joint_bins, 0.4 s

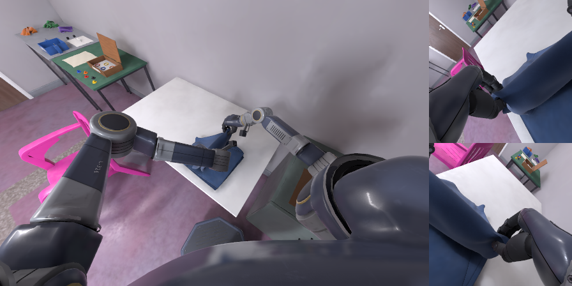R joints 60 50 -83 77 73 -49 -36, 554 -219 958, 8 6 -99, 72 68 10, 2, tips 19 42 123, 20 61 126, 4 58 125, -13 53 121, -28 55 109. L joints -12 78 -117 83 47 -91 135, 433 -45 961, 8 6 -99, -89 -44 -10, 1, tips 16 -44 122, 20 -61 126, 4 -60 125, -13 -54 122, -28 -56 109. Torso joints 731. Base. Head -15 56. Camera 103 -21 1580, 54 -14 -83, -26 -97 0

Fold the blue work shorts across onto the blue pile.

107 138 133 125 109 126 170 0 128 128 128 128 128 128 128 128 128 128 128 128 128 128 128 156 145 127 141 128 150 101 1 128 128 128 128 128 128 128 128 128 128 128 128 128 128 128 129 128 128 128 128 128
